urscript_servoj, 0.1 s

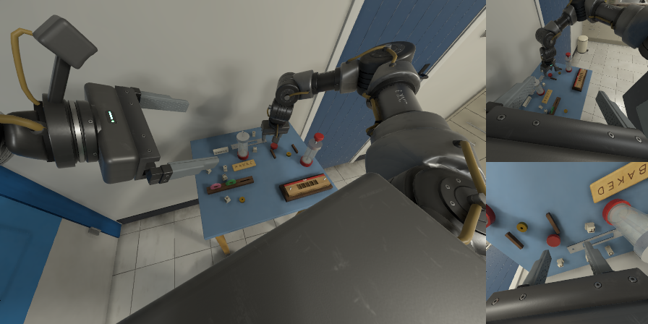R joints 97 52 -118 102 -62 -15 161, 545 -418 124, 25 -10 -96, 39 92 0, 60. L joints 110 23 -64 143 -55 -9 -53, 327 -58 498, 15 -85 -50, -97 -2 -25, 110. Torso joints 842. Camera 117 -35 679, 53 -29 -80, -47 -88 0
servoj([1.6880, 0.9103, -2.0550, 1.7753, -1.0812, -0.2629, 2.8020]) # right
rq_move(116) # right
servoj([1.9124, 0.4045, -1.1111, 2.4884, -0.9580, -0.1516, -0.9314]) # left
rq_move(0) # left
set_torso([0.842])

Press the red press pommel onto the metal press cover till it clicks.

servoj([1.6047, 0.9635, -2.0698, 1.7126, -0.9541, -0.3460, 2.6740]) # right
servoj([1.9099, 0.4060, -1.1114, 2.4879, -0.9575, -0.1515, -0.9345]) # left
